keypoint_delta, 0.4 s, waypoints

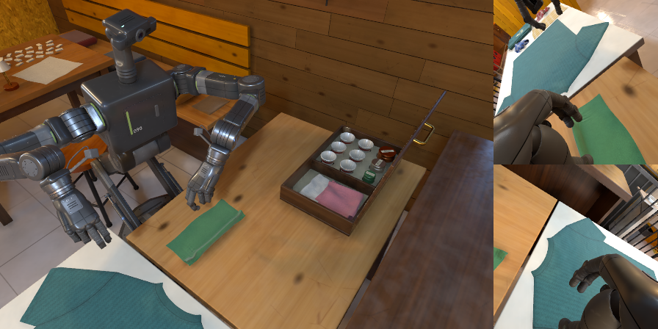R -394 696 522, 4 100 5, 66 1 -75, 44, tips 15 17 124, 24 76 125, 6 76 125, -10 40 66, -22 39 60. L -153 765 699, 0 100 0, 66 0 75, 46, tips 15 -16 124, 24 -77 125, 6 -78 125, -10 -40 66, -21 -39 60. Base. Camera 899, -2 67 75, 100 2 0

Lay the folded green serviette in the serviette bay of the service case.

R500500500497500503503500497t500500500i500500500m500500500r500499499l500500500 L500610484503500503498499495t500500500i500500500m500500500l499500500 B500500500
